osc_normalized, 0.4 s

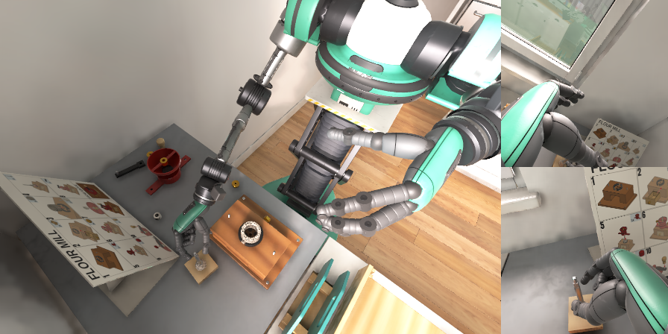R 654 -107 120, 36 56 -74, 84 -55 -1, 16, tips 15 25 124, 15 68 125, 7 44 74, -10 40 66, -21 39 60. L 534 79 535, 33 -88 -35, -93 -37 4, 96, tips 15 12 123, 21 -106 124, 4 -106 125, -13 -107 122, -28 -104 102. Base. Camera 733 87 775, -48 -30 -82, -59 81 5

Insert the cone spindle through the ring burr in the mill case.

[0.016, 0.024, -0.034, 0.001, 0.004, 0.004, 0.69, 0.000, 0.013, 0.000, 0.001, -0.007, 0.000, 0.000, 0.000, 0.000, 0.000, 0.000, 0.000, 0.000, 0.000, 0.000, 0.000, 0.000, 0.000, 0.000, 0.000, 0.000, -1.00, 0.000, 0.000, 0.000, 0.000, 0.000, 0.000, 0.000, 0.000, 0.000, 0.000, 0.000, 0.000, 0.000, 0.000, 0.000, 0.000, 0.000, 0.000]
